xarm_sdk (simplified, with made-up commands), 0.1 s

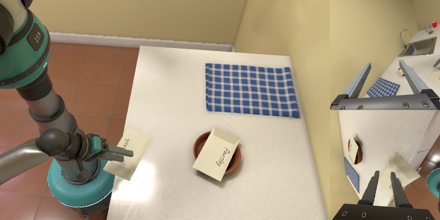R 307 -177 51, 64 24 -73, -72 -14 -68, 31. L 342 200 394, 71 -70 -7, -67 -63 -40, 80. Camera 448 -529 829, -4 56 -83, 100 9 1
right.set_servo_cartesian([307.4, -177.3, 51.2, -137.1, 4.7, -74.4])
right.set_gripper_position(330)
left.set_servo_cartesian([342.4, 199.9, 394.4, -99.9, -66.3, -125.8])
left.set_gripper_position(850)

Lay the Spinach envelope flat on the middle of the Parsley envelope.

right.set_servo_cartesian([284.5, -188.7, 54.9, -128.6, 4.7, -70.7])
left.set_servo_cartesian([342.8, 200.0, 394.0, -100.0, -66.3, -125.7])
